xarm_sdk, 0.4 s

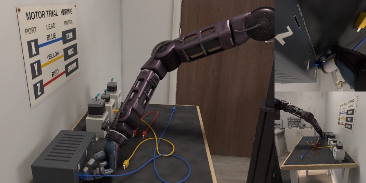R 467 -535 42, 91 -41 -7, 9 37 -93, 0, tips 6 35 102, 13 52 106, 6 37 54, -8 33 49, -17 32 45. Base. Camera 926 -132 497, -83 -44 -34, -46 89 1
arm.set_servo_cartesian([467.0, -534.7, 42.1, -94.5, 21.8, -115.7])
arm.set_gripper_position(0)
arm.move_thumb(6.4, 35.4, 102.1)
arm.move_index(13.2, 52.1, 105.7)
arm.move_middle(5.6, 36.6, 54.5)
arm.move_ring(-8.1, 33.5, 49.1)
arm.move_little(-17.2, 31.9, 45.4)
base.move(0.0, 0.0, 0.0)

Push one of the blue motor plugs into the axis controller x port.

arm.set_servo_cartesian([466.7, -532.7, 41.4, -93.4, 16.9, -115.7])
arm.move_thumb(16.2, 56.2, 92.0)
arm.move_index(18.2, 23.8, 92.0)
arm.move_middle(5.5, 36.6, 54.8)
arm.move_ring(-8.2, 33.6, 48.6)
arm.move_little(-16.7, 31.9, 45.7)
base.move(0.2, -0.2, 0.0)
